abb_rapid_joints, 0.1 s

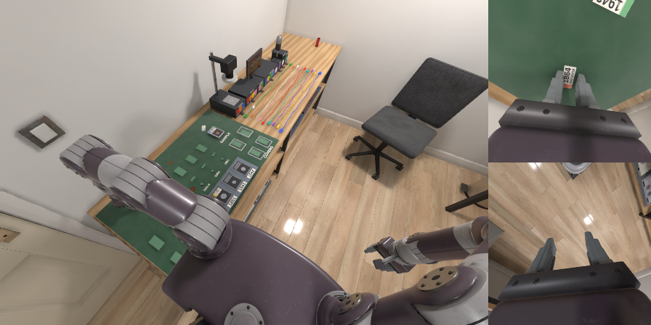R joints 27 27 45 100 3 8 -2, 334 -326 881, 1 0 -100, 46 89 1, 57. L joints 95 64 15 76 -3 25 35, 17 636 824, -2 -1 -100, -79 -62 2, 27. Torso joints 789. Base. Head 31 56. Camera 1 37 1652, 48 29 -83, 52 -85 0
T_ROB_R: MoveAbsJ [26.9,27.4,45.1,99.7,2.8,7.6,-2.3], vmax, fine, tool0;
T_ROB_R: g_MoveTo 56.9;
T_ROB_L: MoveAbsJ [95.0,63.8,14.9,76.3,-2.5,25.3,35.2], vmax, fine, tool0;
T_ROB_L: g_MoveTo 26.6;
Set_torso [788.6];
Set_base [0.0,0.0,0.0];
Set_head [31.5,56.1];

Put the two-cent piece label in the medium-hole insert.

T_ROB_R: MoveAbsJ [26.9,27.3,45.1,99.7,2.7,7.6,-2.2], vmax, fine, tool0;
T_ROB_L: MoveAbsJ [97.0,62.7,16.2,78.3,-3.7,23.5,34.4], vmax, fine, tool0;
Set_base [0.1,0.0,0.0];
